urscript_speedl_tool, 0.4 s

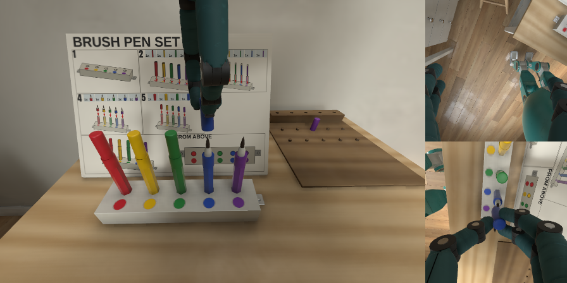R -6 68 173, 1 100 0, -18 0 98, 4, tips 0 -10 145, 12 12 147, -12 9 147. L -410 -141 -45, 0 100 0, 91 -1 41, 126, tips 0 75 145, 12 -74 147, -12 -74 147. Base. Head -24 37. Camera 277, 0 60 80, 100 0 0

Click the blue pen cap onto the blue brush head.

speedl(in_tool([0.000, 0.000, 0.007, -0.05, 0.01, -0.02]), a=5) # right
rq_move(255) # right
set_thumb([0.000, 0.000, 0.000]) # right
set_index([0.000, 0.000, 0.000]) # right
set_middle([0.000, 0.000, 0.000]) # right
speedl(in_tool([0.000, 0.000, 0.000, 0.00, 0.00, 0.00]), a=5) # left
rq_move(0) # left
set_thumb([0.000, 0.000, 0.000]) # left
set_index([0.000, 0.000, 0.000]) # left
set_middle([0.000, 0.000, 0.000]) # left
set_base([0.000, 0.000, 0.000])
set_head([0.00, 0.00])
